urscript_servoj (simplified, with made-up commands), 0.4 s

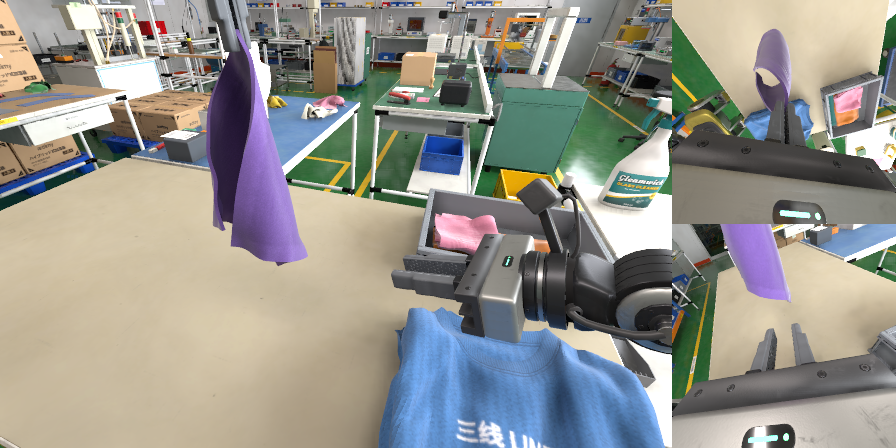R joints 61 42 -65 122 -102 36 -4, 406 42 194, 23 90 -36, 97 -25 -1, 22. L joints 140 39 -108 69 -55 113 92, 443 261 425, 4 -10 -99, 85 -52 8, 3. Torso joints 356. Base. Head 20 34. Camera 123 30 447, 77 28 -57, 34 -94 0
right: servoj([1.0590, 0.7339, -1.1375, 2.1261, -1.7857, 0.6227, -0.0650])
right: rq_move(203)
left: servoj([2.4369, 0.6865, -1.8764, 1.2012, -0.9654, 1.9651, 1.5972])
left: rq_move(249)
set_torso([0.356])
set_base([0.000, 0.000, 0.0000])
set_head([0.3512, 0.6011])

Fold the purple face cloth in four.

right: servoj([1.0605, 0.7340, -1.1367, 2.1266, -1.7844, 0.6237, -0.0644])
left: servoj([2.4616, 0.5349, -2.0511, 1.1259, -0.9689, 2.0092, 1.3571])
left: rq_move(255)
set_base([0.000, 0.000, -0.0001])
